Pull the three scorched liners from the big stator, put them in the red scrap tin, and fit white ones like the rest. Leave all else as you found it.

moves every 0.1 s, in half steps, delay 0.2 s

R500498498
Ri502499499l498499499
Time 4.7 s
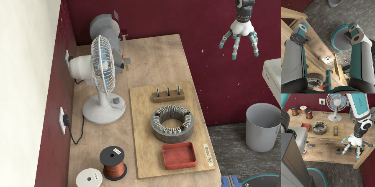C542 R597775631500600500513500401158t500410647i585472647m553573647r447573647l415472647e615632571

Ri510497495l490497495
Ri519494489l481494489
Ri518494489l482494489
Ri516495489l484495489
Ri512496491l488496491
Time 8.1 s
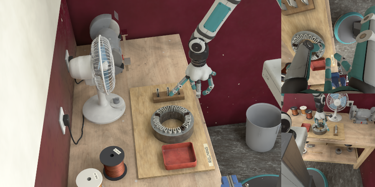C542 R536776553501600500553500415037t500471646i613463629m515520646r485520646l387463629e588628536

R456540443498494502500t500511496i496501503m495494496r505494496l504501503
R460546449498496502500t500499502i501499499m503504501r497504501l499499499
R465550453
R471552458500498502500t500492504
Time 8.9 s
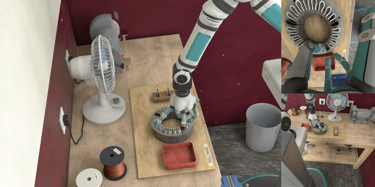C542 R520794532500600501558500418036t500474646i612463630m515521646r485521646l388463629e568642528

hold
hold
R502498500
hold
R504496500
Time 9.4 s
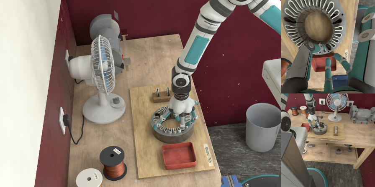C542 R519795531500600500558500418036t500474646i612463629m515521646r485521646l388463629e567642528

hold
hold
hold
R502508502
R504518502t500504499i498501501m498498499r502498499l502501501
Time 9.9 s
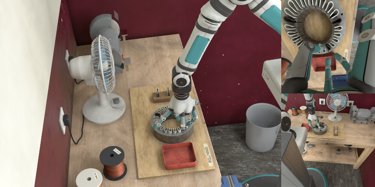C542 R519795531500600500558500418036t500474646i612463629m515521646r485521646l388463629e568642528

R504524502t500501500i501500500m500499500r500499500l499500500
R504526502t500501500m499499500r501499500
R502524502t500504499i498500502m498497499r502497499l502500502
R502520500t500501500i501500500m499499500r501499500l499500500
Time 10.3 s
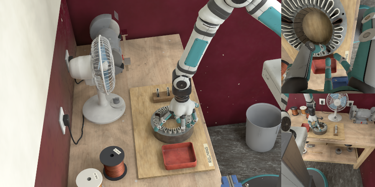C542 R520800531500600500558500418034t500476646i612464629m515520646r485520646l388464629e564645528

R502510500t500504501m498497501r502497501
R502504500t500503501r502498501
Rt500504500m498497500r503497500
Rt500505500m497495500r503496500
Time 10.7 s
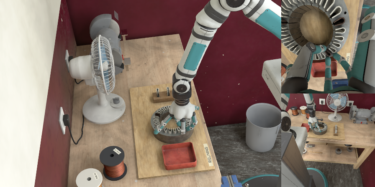C542 R520803531500600500558500418027t500480647i613464629m513518647r487518647l387464629e562647529

Rt500501500m497495500r503496500
Rm497496500r503496500
Rr503495500
Rt500500499m499500499r503495499
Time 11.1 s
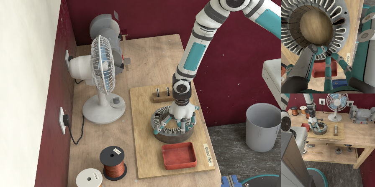C542 R520803531500600500558500418020t500481647i613464629m511514647r490514647l387464629e562647529

Rt500505498i499500501m497497498r502498498l501500501
Rt500508496i495501504m496495497r503497497l505501504
Rt500507497i494502505m497496498r501499498l506502505
Ri494502505m497495498r502498498l506502505
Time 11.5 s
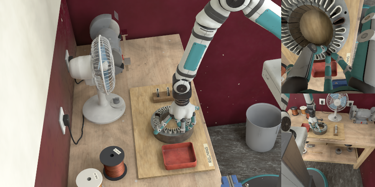C542 R520803531500600500558500418018t500482647i612464630m510513647r491512647l388464630e562647528

Ri494502505r502497498l506502505
R502492502i494502505l506502505
R502484502i494502505l506502505
R502478502
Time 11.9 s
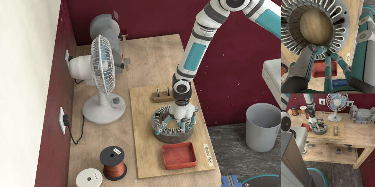C542 R520802531500600500558500418018t500482646i604466636m510513647r491513646l396466636e563647529

R502474500
R502458500i499500500m497494497r503497498l501500500
R502442500i501500499l499500499
R502432500i500500499l500500499
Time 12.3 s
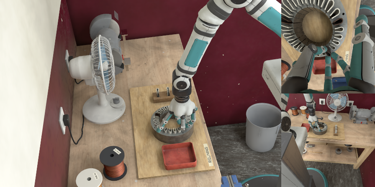C542 R520796531500600500558500418018t500482647i600468640m510513647r491513646l400468640e567643528

R500432498498504500500i497501502r503496498l503501502
R497448486496512504500t500507497i495502503m497494496l505502503
R492470471495520508500i493502504m496493496l507502504
R484492451493532514500
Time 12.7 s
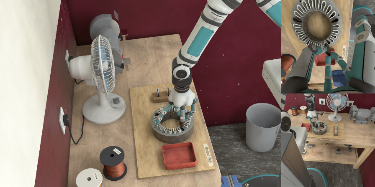C542 R519783530498600499554500416017t500482647i598468640m510513647r491512646l402468640e576635527

R477508436491544519500i495501503l505501503
R479516432490546521500i495501502l505501502
R481520436495544520500
R486532451497534516500
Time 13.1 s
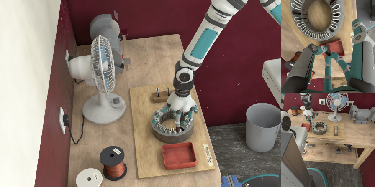C542 R514784517485599496528500404017t500482647i592470644m510513647r491512646l408470644e576634522

R490548467497522512500
R495558484497512508500
R500560496
R502550500
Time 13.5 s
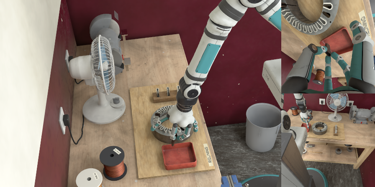C542 R511793509476597498509500400017t500482647i589471645m510513647r491512646l411471645e570640516

R502536502
R504518502
R504506502
hold
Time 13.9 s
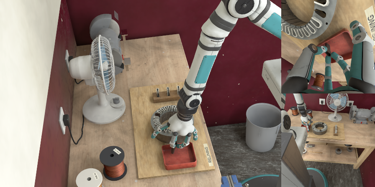C542 R511802509476597498509500400017t500482647i589471645m510513647r491512646l411471645e564646516

R502498502
hold
hold
hold
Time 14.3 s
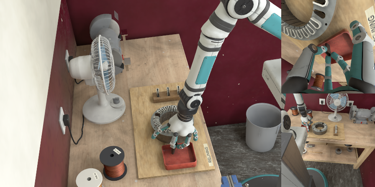C542 R511802509476597498509500400017t500482647i589471645m510513647r491512646l411471645e564646516

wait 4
R502498502t500504498m498496498r502498498
Rt500501500m499499500r501499500
Rt500499500m500501500r500501500
R502498502m500501500r499501500
Rt500499499m501501499
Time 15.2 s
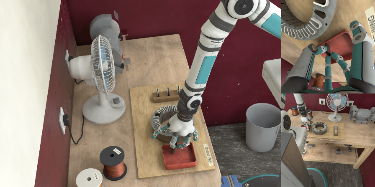C542 R511802509476597498509500400019t500481647i589471645m510514648r491513647l411471645e564646516

R502496502r499501500
R502488506502502494500t500496500m503503500r498503500
R502478504501502486500t500493500i510497495m504506500r495507500l490497495
R498462500500502476500t500494500i516495491m504506500r495507500l484495491
